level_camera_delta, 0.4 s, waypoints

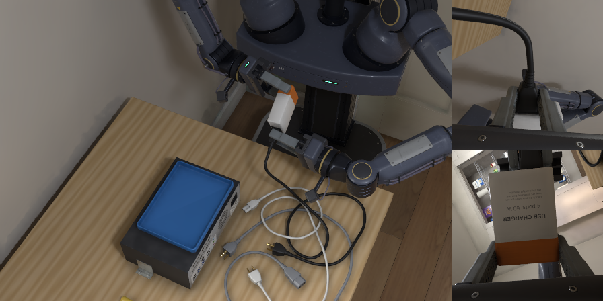R 108 1188 1034, 77 -2 -64, 25 93 26, 68. L 78 1234 943, -82 4 57, -23 -94 -26, 26. Camera 1391, -3 81 59, 100 3 0

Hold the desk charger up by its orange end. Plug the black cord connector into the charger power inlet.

R504500501500499500490 L500501497500499500474
